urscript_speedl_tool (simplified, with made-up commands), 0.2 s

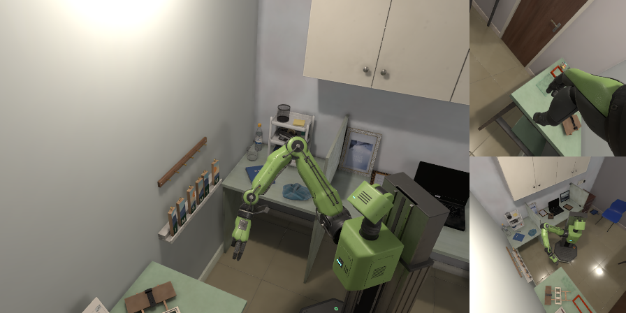R 24 1171 1023, -21 97 -9, -18 -13 -98, 56, tips 25 19 125, 21 90 126, 4 89 125, -10 38 59. Base. Camera 2050, 0 57 82, 100 -1 0

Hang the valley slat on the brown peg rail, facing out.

speedl(in_tool([0.016, -0.011, 0.082, 0.00, 0.00, 0.00]), a=5)
rq_move(107)
set_thumb([0.000, 0.000, 0.000])
set_index([0.000, 0.000, 0.000])
set_middle([0.000, 0.000, 0.000])
set_ring([0.000, 0.000, 0.000])
set_base([0.000, 0.000, 0.00])
